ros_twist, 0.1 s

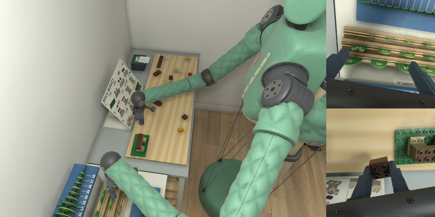R 721 14 875, 0 0 -100, -27 96 0, 31. L 671 496 1028, 0 0 -100, 0 100 0, 110. Base. Camera 358 891 2112, 16 -62 -77, -97 -23 -1

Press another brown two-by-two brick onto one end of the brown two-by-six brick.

right_twist: {linear: {x: -0.038, y: 0.234, z: 0.016}, angular: {x: -0.01, y: -0.04, z: -0.25}}
right_gripper: {position: 0.021}
left_twist: {linear: {x: 0.000, y: 0.000, z: 0.000}, angular: {x: 0.00, y: 0.00, z: 0.00}}
left_gripper: {position: 0.110}
cmd_vel: {linear: {x: 0.000, y: 0.000}, angular: {z: 0.00}}
